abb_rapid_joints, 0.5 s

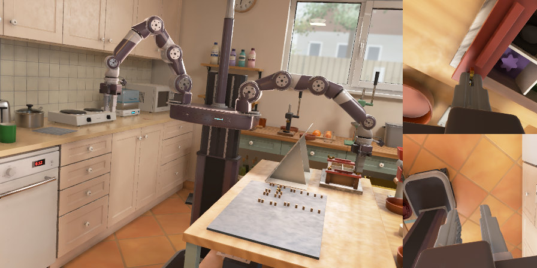R joints 44 23 5 115 1 37 -44, 320 -433 262, 0 0 -100, 0 -100 0, 27. L joints 95 64 15 48 0 52 -166, 11 728 114, 0 0 -100, -94 -34 0, 3. Torso joints 870. Base. Camera 1740 576 486, -92 -34 -18, -36 93 10
T_ROB_R: MoveAbsJ [43.5,23.2,5.4,114.9,0.5,36.6,-43.7], vmax, fine, tool0;
T_ROB_R: g_MoveTo 26.8;
T_ROB_L: MoveAbsJ [95.2,64.5,15.1,48.3,0.2,52.1,-165.5], vmax, fine, tool0;
T_ROB_L: g_MoveTo 3.1;
Set_torso [870.2];
Set_base [0.0,0.0,0.0];

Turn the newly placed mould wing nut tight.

T_ROB_L: MoveAbsJ [95.3,64.2,15.2,48.5,0.4,52.0,-165.4], vmax, fine, tool0;
T_ROB_L: g_MoveTo 44.3;
